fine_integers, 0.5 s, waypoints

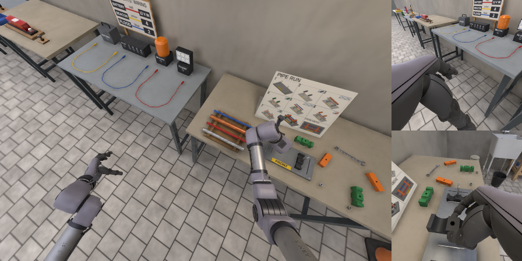R 531 -448 127, 43 -26 -86, -65 -75 -10, 13, tips 14 26 124, 22 64 125, 5 45 63, -12 43 55, -28 41 51. L 399 381 169, 34 -41 -85, -76 -64 0, 96, tips 15 12 123, 26 -105 124, 5 -106 125, -16 -106 122, -40 -102 103. Base. Head 0 63. Camera 223 0 853, 45 0 -89, 0 -100 0
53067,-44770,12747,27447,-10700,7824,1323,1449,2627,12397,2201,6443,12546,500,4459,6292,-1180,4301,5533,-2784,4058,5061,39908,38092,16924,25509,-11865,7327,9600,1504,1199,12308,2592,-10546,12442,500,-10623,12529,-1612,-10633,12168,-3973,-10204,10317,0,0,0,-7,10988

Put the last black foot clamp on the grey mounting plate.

53000,-44822,11748,27462,-10693,7838,0,1906,4924,11699,2000,4239,11652,500,4461,6284,-1163,4262,5561,-2765,4068,5062,39886,38095,16920,25503,-11869,7320,9600,1500,1199,12308,2592,-10546,12442,500,-10623,12529,-1612,-10633,12168,-3973,-10204,10317,7,1,0,-10,10988
